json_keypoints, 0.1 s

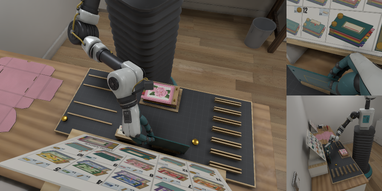R 497 -473 112, 49 30 -82, 52 -86 -1, 0, tips 15 39 124, 24 54 125, 6 54 125, -10 40 58, -21 39 53. Base. Camera 648 -627 725, -40 35 -85, 69 73 -3
{"arm": {"points": [438.9, -508.4, 210.2, 492.0, -464.1, 111.7, 502.4, -481.2, 111.6], "thumb": [15.1, 39.2, 124.5], "index": [23.8, 53.8, 125.5], "middle": [6.4, 53.7, 125.3], "ring": [-9.5, 40.5, 57.6], "little": [-21.1, 39.3, 52.6]}, "base": [0.0, 0.0, 0.000]}

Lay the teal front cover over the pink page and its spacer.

{"arm": {"points": [435.2, -510.1, 226.2, 491.2, -463.2, 130.5, 501.5, -480.3, 130.2], "thumb": [16.2, 51.1, 120.5], "index": [22.5, 48.3, 123.6], "middle": [5.4, 47.3, 122.6], "ring": [-10.5, 41.4, 56.9], "little": [-21.1, 40.3, 51.8]}, "base": [-0.1, -0.1, 0.001]}
